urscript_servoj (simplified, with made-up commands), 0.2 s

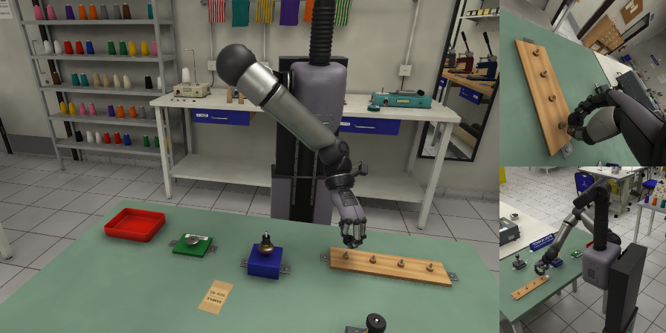R joints 115 18 48 117 50 49 -76, 460 36 66, 0 0 -100, 97 26 0, 21, tips 13 22 104, 20 55 106, 6 55 105, -8 36 47. Torso joints 817. Base. Camera 1029 -161 501, -91 -5 -42, -5 100 0
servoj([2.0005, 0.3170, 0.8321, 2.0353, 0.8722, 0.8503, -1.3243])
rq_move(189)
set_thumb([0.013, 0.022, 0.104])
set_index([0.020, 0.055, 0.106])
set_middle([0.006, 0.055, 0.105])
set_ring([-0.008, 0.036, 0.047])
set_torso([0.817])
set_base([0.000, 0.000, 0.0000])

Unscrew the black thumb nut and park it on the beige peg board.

servoj([1.9785, 0.3126, 0.8240, 2.0247, 0.8454, 0.8486, -1.3107])
rq_move(238)
set_thumb([0.013, 0.029, 0.103])
set_index([0.019, 0.049, 0.103])
set_middle([0.006, 0.053, 0.105])
set_ring([-0.008, 0.035, 0.048])
